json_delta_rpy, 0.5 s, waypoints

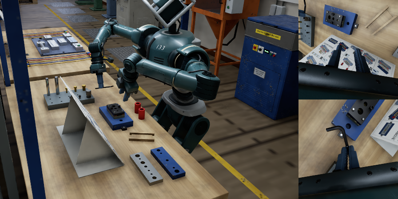R 334 -202 132, 0 38 -93, 60 74 30, 6. L 344 155 235, -1 -49 -87, -7 87 -49, 32. Base. Camera 800 1300 809, -41 -80 -43, -90 44 4

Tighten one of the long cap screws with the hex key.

{"right": {"position": {"x": 61.2, "y": 125.9, "z": 60.0}, "rotation": {"roll": 12.0, "pitch": -13.9, "yaw": 19.1}, "grip": 0.00}, "left": {"position": {"x": 29.1, "y": -118.6, "z": 0.0}, "rotation": {"roll": -14.7, "pitch": -2.6, "yaw": -2.1}}, "base": {"forward": -0.1, "left": 0.4, "turn_left": 0.0}}
